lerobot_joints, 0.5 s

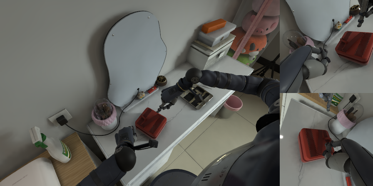R joints 21 54 -36 116 71 -62 -25, 429 -191 128, 0 0 -100, 43 90 0, 0, tips 33 78 94, 29 107 124, 5 40 64, -10 38 59, -22 37 54. L joints 56 49 -91 132 19 -62 78, 399 67 142, 0 -18 -98, -93 36 -7, 0, tips 33 -78 95, 29 -107 124, 6 -40 64, -10 -38 59, -22 -37 55. Torso joints 738. Camera 175 179 810, 49 -36 -79, -62 -78 -3
{"right_j1.pos": 20.9, "right_j2.pos": 54.3, "right_j3.pos": -36.2, "right_j4.pos": 116.2, "right_j5.pos": 70.7, "right_j6.pos": -61.8, "right_j7.pos": -25.2, "right_grip.pos": 0, "right_thumb_x.pos": 32.5, "right_thumb_y.pos": 77.9, "right_thumb_z.pos": 94.1, "right_index_x.pos": 28.6, "right_index_y.pos": 106.7, "right_index_z.pos": 123.8, "right_middle_x.pos": 5.4, "right_middle_y.pos": 40.5, "right_middle_z.pos": 63.7, "right_ring_x.pos": -10.1, "right_ring_y.pos": 37.6, "right_ring_z.pos": 58.9, "right_little_x.pos": -22.3, "right_little_y.pos": 37.3, "right_little_z.pos": 54.4, "left_j1.pos": 56.4, "left_j2.pos": 48.7, "left_j3.pos": -91.3, "left_j4.pos": 132.2, "left_j5.pos": 18.9, "left_j6.pos": -62.3, "left_j7.pos": 77.5, "left_grip.pos": 0, "left_thumb_x.pos": 32.9, "left_thumb_y.pos": -78.4, "left_thumb_z.pos": 94.5, "left_index_x.pos": 28.5, "left_index_y.pos": -106.6, "left_index_z.pos": 123.9, "left_middle_x.pos": 5.6, "left_middle_y.pos": -40.5, "left_middle_z.pos": 63.7, "left_ring_x.pos": -10.1, "left_ring_y.pos": -37.6, "left_ring_z.pos": 58.6, "left_little_x.pos": -22.0, "left_little_y.pos": -37.0, "left_little_z.pos": 54.9, "t1.pos": 737.6}

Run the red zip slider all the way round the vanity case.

{"right_j1.pos": 21.8, "right_j2.pos": 53.2, "right_j3.pos": -37.1, "right_j4.pos": 114.5, "right_j5.pos": 71.7, "right_j6.pos": -62.2, "right_j7.pos": -28.1, "right_grip.pos": 1, "right_thumb_x.pos": 32.5, "right_thumb_y.pos": 77.9, "right_thumb_z.pos": 94.1, "right_index_x.pos": 29.1, "right_index_y.pos": 111.1, "right_index_z.pos": 121.1, "right_middle_x.pos": 5.4, "right_middle_y.pos": 40.5, "right_middle_z.pos": 63.6, "right_ring_x.pos": -10.2, "right_ring_y.pos": 37.5, "right_ring_z.pos": 58.8, "right_little_x.pos": -22.1, "right_little_y.pos": 37.3, "right_little_z.pos": 54.3, "left_j1.pos": 52.3, "left_j2.pos": 49.0, "left_j3.pos": -93.2, "left_j4.pos": 128.7, "left_j5.pos": 13.5, "left_j6.pos": -55.6, "left_j7.pos": 77.1, "left_grip.pos": 0, "left_thumb_x.pos": 33.3, "left_thumb_y.pos": -78.5, "left_thumb_z.pos": 94.1, "left_index_x.pos": 28.6, "left_index_y.pos": -110.7, "left_index_z.pos": 121.4, "left_middle_x.pos": 5.6, "left_middle_y.pos": -40.5, "left_middle_z.pos": 63.6, "left_ring_x.pos": -10.3, "left_ring_y.pos": -38.2, "left_ring_z.pos": 58.2, "left_little_x.pos": -21.7, "left_little_y.pos": -37.1, "left_little_z.pos": 54.7, "t1.pos": 737.2}
